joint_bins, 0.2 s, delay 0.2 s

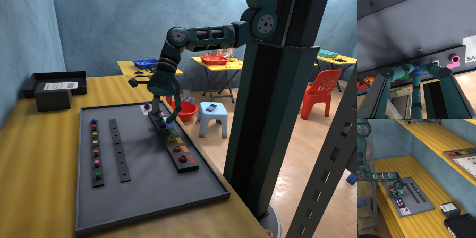R joints 19 -13 97 34 -61 119, 346 -35 51, 0 0 -100, -86 -52 0, 16, tips 0 -16 153, 14 8 153, -14 8 153. Torso joints 826. Base. Camera 671 536 394, -50 -74 -46, -84 54 5

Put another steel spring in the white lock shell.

128 127 132 127 125 130 27 128 128 128 128 128 128 128 128 128 128 128 128 128
